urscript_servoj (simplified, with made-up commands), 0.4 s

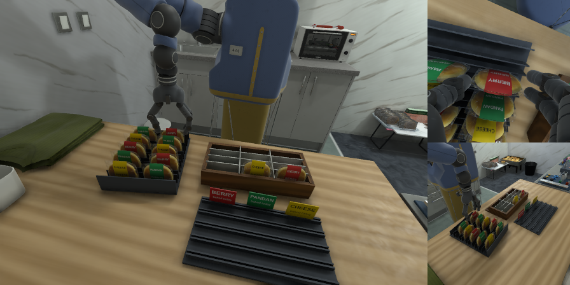R joints 123 38 -126 131 -63 10 63, 578 -188 98, 0 1 -100, -41 91 1, 85, tips 0 -55 177, 15 53 178, -15 53 178. Torso joints 603. Base. Camera 1167 160 503, -79 -23 -57, -31 95 5
servoj([2.1513, 0.6669, -2.2051, 2.2890, -1.0935, 0.1779, 1.0931])
rq_move(112)
set_thumb([0.000, -0.055, 0.177])
set_index([0.015, 0.053, 0.178])
set_middle([-0.015, 0.053, 0.178])
set_torso([0.603])
set_base([0.000, 0.000, 0.0000])

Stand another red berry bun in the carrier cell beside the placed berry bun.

servoj([2.1564, 0.6625, -2.2180, 2.2879, -1.0822, 0.1761, 1.0922])
rq_move(150)
set_thumb([0.000, -0.043, 0.177])
set_index([0.015, 0.041, 0.178])
set_middle([-0.015, 0.041, 0.178])
set_torso([0.604])
set_base([0.000, 0.000, 0.0002])
